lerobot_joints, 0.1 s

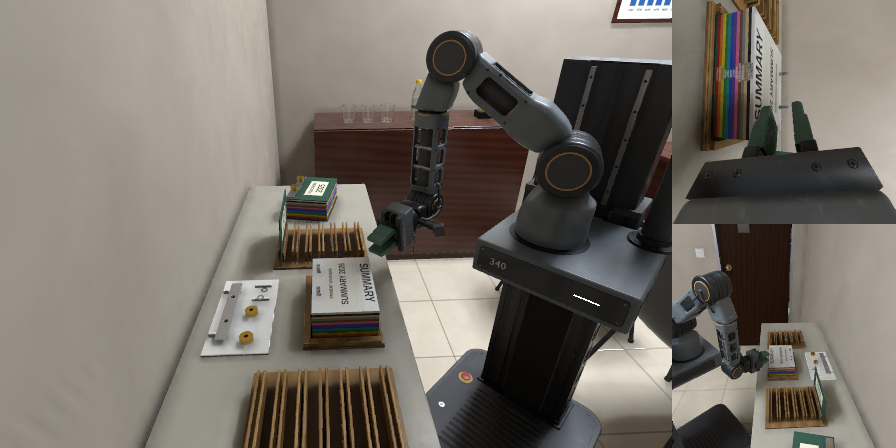R joints 73 46 135 105 79 -91, 327 -260 126, 98 4 -20, 20 1 98, 22. Torso joints 546. Base. Camera 908 212 569, -61 -64 -46, -72 70 -1
{"j1.pos": 72.7, "j2.pos": 46.2, "j3.pos": 134.8, "j4.pos": 105.1, "j5.pos": 78.7, "j6.pos": -90.9, "grip.pos": 23, "t1.pos": 546.4, "forward.pos": 0.0, "left.pos": 0.0, "turn_left.pos": 0.0}

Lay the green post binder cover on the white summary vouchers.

{"j1.pos": 73.0, "j2.pos": 43.2, "j3.pos": 129.8, "j4.pos": 96.7, "j5.pos": 73.1, "j6.pos": -87.5, "grip.pos": 23, "t1.pos": 546.4, "forward.pos": 0.0, "left.pos": 0.0, "turn_left.pos": 0.0}
